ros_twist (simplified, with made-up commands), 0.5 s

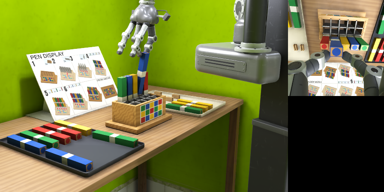R 486 137 285, 5 6 -100, -37 93 4, 24, tips 0 -25 176, 30 106 171, 0 23 178, -30 106 170. Base. Camera -644 863 433, 82 -53 -24, -54 -84 0

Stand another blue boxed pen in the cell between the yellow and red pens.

twist: {linear: {x: -0.009, y: -0.003, z: -0.031}, angular: {x: 0.00, y: 0.00, z: 0.00}}
gripper: {position: 0.009}
thumb: {thumb_x: 0.000, thumb_y: 0.000, thumb_z: 0.000}
index: {index_x: 0.000, index_y: 0.000, index_z: 0.000}
middle: {middle_x: 0.000, middle_y: 0.000, middle_z: 0.000}
ring: {ring_x: 0.000, ring_y: 0.000, ring_z: 0.000}
cmd_vel: {linear: {x: 0.000, y: 0.000}, angular: {z: 0.000}}
